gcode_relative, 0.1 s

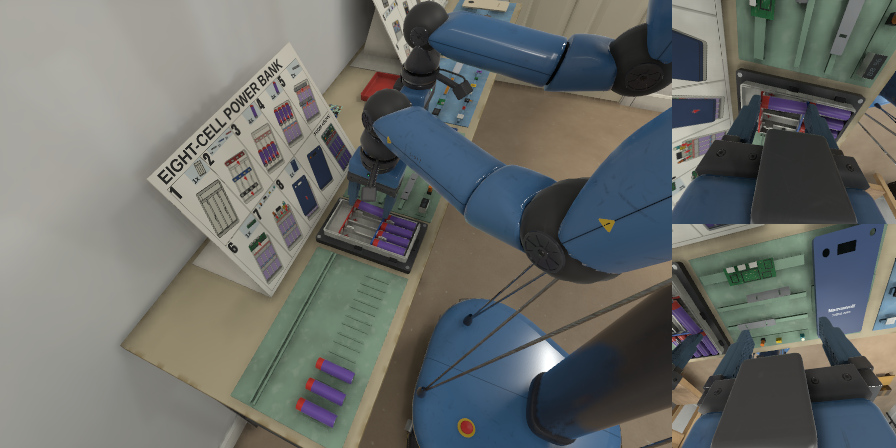R 421 -217 104, 0 0 -100, 0 -100 0, 94. L 446 -35 54, 12 0 -99, -99 1 -12, 64. Base. Camera 270 422 626, 30 -53 -79, -91 -42 -7

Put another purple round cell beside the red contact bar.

T2 G91 G1 X0.5 Y-0.1 Z-2.1 A0.0 B1.3 C0.5 S53.9
